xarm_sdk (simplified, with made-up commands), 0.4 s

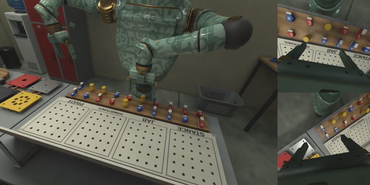R 278 -385 1040, -2 24 -97, 33 92 22, 110. L 337 42 950, 0 0 -100, 1 100 0, 110. Base. Camera 862 136 1326, -80 -16 -58, -25 96 8
right.set_servo_cartesian([278.2, -384.5, 1039.8, 167.0, -5.9, 161.5])
right.set_gripper_position(850)
left.set_servo_cartesian([336.6, 41.7, 949.7, -179.9, -0.2, 179.4])
left.set_gripper_position(850)
base.move(0.0, 0.0, 0.0)

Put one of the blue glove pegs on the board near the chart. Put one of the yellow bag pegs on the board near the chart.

right.set_servo_cartesian([292.4, -315.0, 980.3, 169.3, -6.4, 168.7])
left.set_servo_cartesian([336.5, 41.9, 949.4, -179.9, -0.2, 179.4])
base.move(0.1, -0.1, 0.0)
